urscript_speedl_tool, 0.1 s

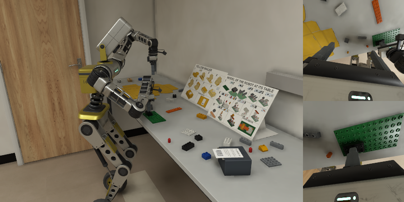R -44 600 1618, 0 100 0, 39 0 -92, 0. L 3 376 1827, 0 100 0, -12 0 -99, 110. Base. Camera 644, -1 32 95, 100 4 0

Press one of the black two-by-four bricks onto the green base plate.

speedl(in_tool([-0.004, 0.009, 0.048, 0.00, 0.00, 0.00]), a=5) # right
rq_move(255) # right
speedl(in_tool([0.000, 0.000, 0.000, 0.00, 0.00, 0.00]), a=5) # left
rq_move(0) # left
set_base([0.000, 0.000, 0.00])
